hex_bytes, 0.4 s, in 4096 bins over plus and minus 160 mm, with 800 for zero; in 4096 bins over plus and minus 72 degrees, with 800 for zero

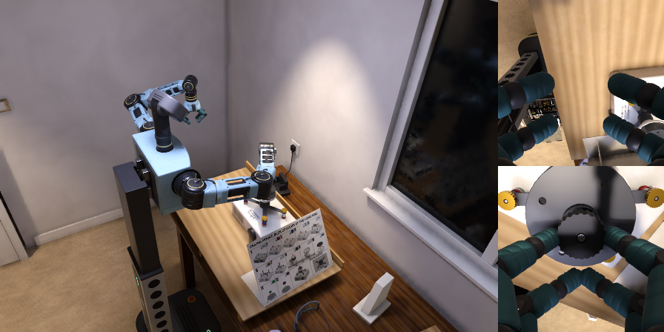R 108 1248 1498, 0 100 0, 88 0 -47, 30, tips 18 -23 130, 19 24 131, -19 6 126, -19 -5 125. L -265 1040 1746, 1 100 0, 93 -1 38, 35, tips 19 25 110, 19 -25 110, -19 -25 110, -19 25 110. Base. Camera 1607, 2 60 80, 100 -3 0

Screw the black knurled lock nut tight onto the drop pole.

80F7AC80180C7FFA04DC8800800800800800800800800800800800800800800800800800800AFC800800800800800800800800800800800800800800800
